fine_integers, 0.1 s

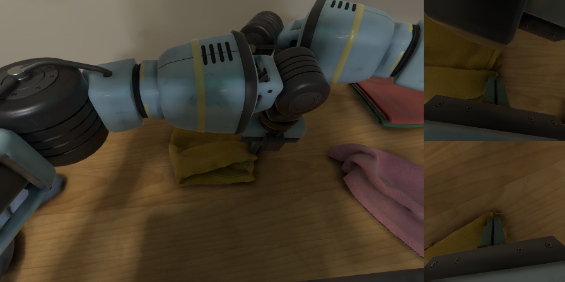R 585 -124 18, 0 1 -100, -17 -99 -1, 2. L 481 -135 22, 17 5 -98, -7 -100 -6, 3. Base. Head -5 52. Camera 220 -7 397, 61 -5 -79, -9 -100 0
58450,-12442,1821,-31164,2648,-54,204,48119,-13462,2222,-30750,1190,-2633,274,0,0,0,-881,9079

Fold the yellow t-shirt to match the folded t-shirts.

58390,-11866,4020,-30914,2490,-190,69,47369,-12893,4322,-30756,1194,-2591,89,5,4,1,-890,9078
